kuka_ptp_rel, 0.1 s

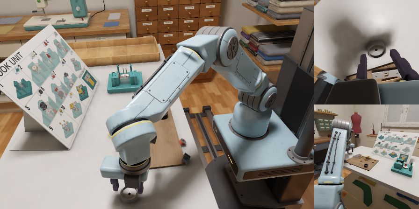R joints -30 42 15 67 -35 85 -56, 549 374 39, 0 0 -100, 97 -26 0, 50. Torso joints 326. Camera 533 727 542, -8 -81 -59, -99 12 -3

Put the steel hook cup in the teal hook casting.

PTP_REL {A1 0.05, A2 0.23, A3 0.01, A4 0.38, A5 0.19, A6 -0.74, A7 0.34}
